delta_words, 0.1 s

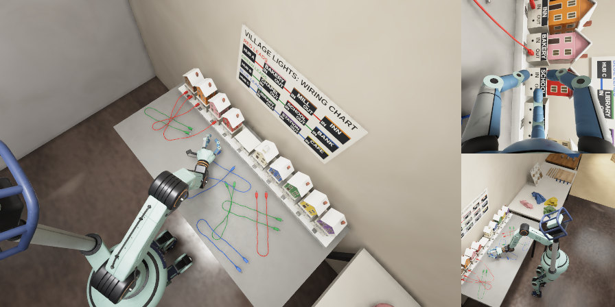R -44 1146 511, 22 22 95, 62 -78 3, 34, tips 0 -25 147, 21 12 146, -22 13 146. Base. Camera 1247, 5 93 35, 100 -5 0

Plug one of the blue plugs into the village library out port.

R right 1 near 3 tipnear 1 ccw 2 close 1t500500500i500500500m500501500 B500500500
